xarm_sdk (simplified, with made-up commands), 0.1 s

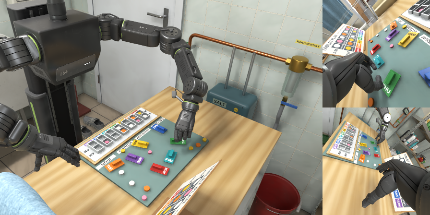R 466 -344 160, 0 0 -100, 50 87 0, 81, tips 13 -10 103, 18 89 104, 3 90 105, -11 90 102, -24 88 86. L 602 69 48, 0 0 -100, -26 97 0, 9, tips 15 -24 91, 15 -55 92, 5 -36 62, -8 -34 55, -18 -33 50. Base. Camera 967 -589 699, -47 68 -57, 80 60 5
right.set_servo_cartesian([465.6, -344.4, 160.1, 180.0, 0.0, 150.0])
right.set_gripper_position(850)
right.move_thumb(12.6, -10.4, 103.3)
right.move_index(17.7, 89.0, 104.3)
right.move_middle(3.3, 89.6, 105.3)
right.move_ring(-10.5, 89.9, 102.2)
right.move_little(-23.7, 87.9, 85.7)
left.set_servo_cartesian([602.0, 68.8, 47.8, -179.9, -0.2, -164.9])
left.set_gripper_position(94)
left.move_thumb(14.6, -24.1, 90.6)
left.move_index(14.6, -55.0, 91.7)
left.move_middle(5.0, -36.3, 62.1)
left.move_ring(-8.2, -33.7, 55.2)
left.move_little(-17.8, -33.2, 49.7)
base.move(0.0, 0.0, 0.0)

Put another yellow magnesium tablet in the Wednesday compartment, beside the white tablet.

right.set_servo_cartesian([465.6, -344.4, 159.9, 180.0, -0.1, 150.0])
right.move_thumb(12.5, -10.3, 103.3)
right.move_ring(-10.6, 89.9, 102.2)
left.set_servo_cartesian([644.3, 83.8, 31.9, -179.9, 0.3, -165.0])
left.move_thumb(14.6, -24.2, 90.6)
left.move_index(14.5, -54.8, 91.7)
left.move_middle(5.0, -36.5, 61.8)
left.move_ring(-8.2, -34.2, 54.7)
left.move_little(-17.4, -33.3, 50.0)
base.move(-0.1, 0.0, 0.0)
